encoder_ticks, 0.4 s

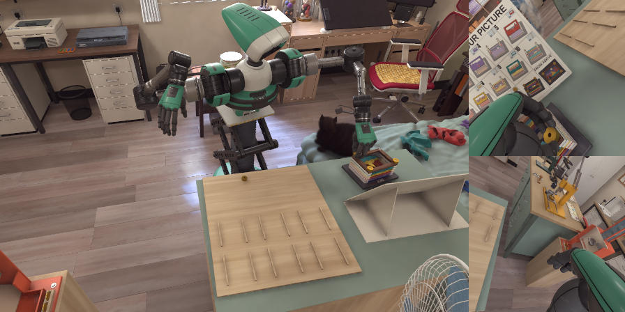R joints 129 102 -69 128 -100 115 -126, 326 -449 309, 0 0 -100, 76 -65 0, 96, tips 15 -12 123, 21 106 124, 4 106 125, -13 107 122, -28 104 102. L joints 128 63 -120 106 84 -47 26, 573 242 104, 1 1 -100, -94 34 0, 17, tips 15 -29 124, 24 -61 125, 6 -61 125, -10 -43 56, -22 -41 51. Torso joints 191. Base. Camera 1212 -638 925, -68 32 -66, 42 91 0
3518,3207,1267,3499,914,3353,616,96,15,-12,123,21,106,124,4,106,125,-13,107,122,-28,104,102,3509,2770,680,3258,2999,1509,2345,17,15,-29,124,24,-61,125,6,-61,125,-10,-43,56,-22,-41,51,191,0,0,2048

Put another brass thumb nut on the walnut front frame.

3514,3211,1261,3502,911,3346,616,96,15,-12,123,21,106,124,4,106,125,-13,107,122,-28,104,102,3324,2735,872,3052,3402,1398,1575,2,16,-42,121,22,-54,123,6,-58,124,-11,-43,56,-21,-41,51,194,0,0,2048
